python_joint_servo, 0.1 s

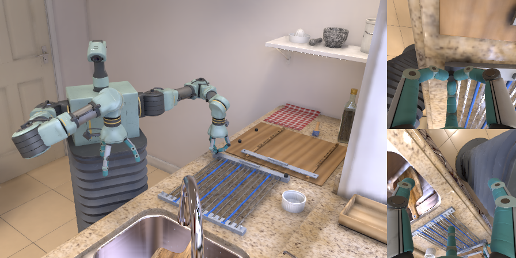R joints 99 15 -70 120 -119 131 98, 334 -18 442, 0 0 -100, -80 60 0, 142, tips 0 -82 147, 71 41 147, -71 41 147. L joints 97 126 -96 138 -130 113 40, 131 504 280, 0 0 -100, 42 91 0, 12, tips 0 13 132, 12 -8 132, -12 -7 132. Torso joints 370. Base. Camera 1530 -233 1128, -83 36 -42, 39 92 2
right.servo_j([1.731, 0.254, -1.222, 2.098, -2.069, 2.294, 1.717])
right.gripper.move(0.142)
right.move_thumb(0.000, -0.082, 0.147)
right.move_index(0.071, 0.041, 0.147)
right.move_middle(-0.071, 0.041, 0.147)
left.servo_j([1.689, 2.203, -1.679, 2.402, -2.274, 1.970, 0.691])
left.gripper.move(0.012)
left.move_thumb(0.000, 0.013, 0.132)
left.move_index(0.012, -0.008, 0.132)
left.move_middle(-0.012, -0.007, 0.132)
torso.move(0.370)
base.move(0.000, 0.000, 0.000)

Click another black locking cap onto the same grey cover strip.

left.servo_j([1.691, 2.202, -1.687, 2.402, -2.277, 1.964, 0.694])
left.gripper.move(0.000)
left.move_thumb(0.000, -0.005, 0.117)
left.move_index(-0.012, 0.007, 0.107)
left.move_middle(0.012, 0.006, 0.108)
